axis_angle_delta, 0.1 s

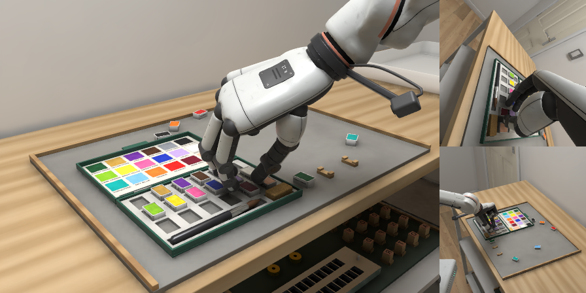R 371 319 44, 37 8 -93, -5 100 6, 18, tips 22 46 176, 34 87 178, 9 84 177, -14 59 84, -31 58 76. Base. Camera -175 458 339, 90 -17 -41, -19 -98 -1

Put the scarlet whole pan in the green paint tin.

position: 0.0 0.1 0.6; gripper: 1.9; thumb: -0.1 0.0 0.0; index: 0.0 0.0 0.0; middle: 0.0 0.2 0.1; ring: 0.0 -0.1 0.3; little: 0.0 -0.1 0.2
